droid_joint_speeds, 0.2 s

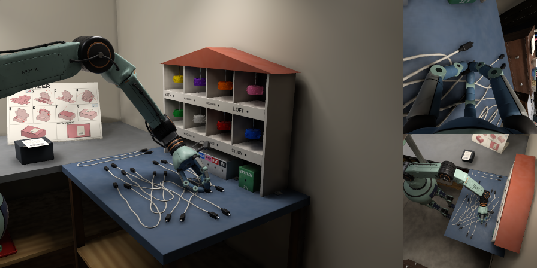R joints -5 63 72 112 -56 13, 626 -135 18, 17 -75 -64, -79 -49 37, 8, tips 0 -13 146, 6 4 147, -13 9 147. Torso joints 288. Base. Camera -17 -975 454, 58 78 -24, 80 -59 1

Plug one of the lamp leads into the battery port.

[0.00, 0.00, 0.00, 0.00, 0.00, 0.00, 1.00, 0.000, 0.039, -0.014, -0.034, -0.023, -0.026, 0.042, -0.025, -0.023, 0.000, 0.000, 0.000, 0.00]
